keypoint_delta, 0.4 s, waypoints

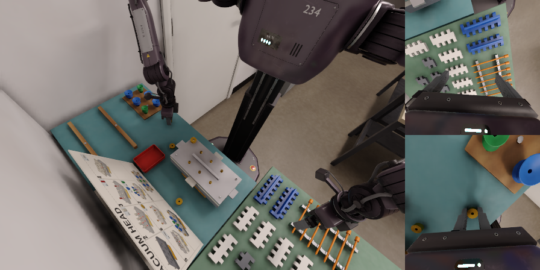R -95 725 562, 0 100 0, 4 0 100, 24. L 384 558 100, 0 100 0, 92 0 39, 110. Base. Camera 740, 8 83 55, 100 -9 0

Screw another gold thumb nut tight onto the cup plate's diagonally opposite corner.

R501490500500501522499501475 L500500500
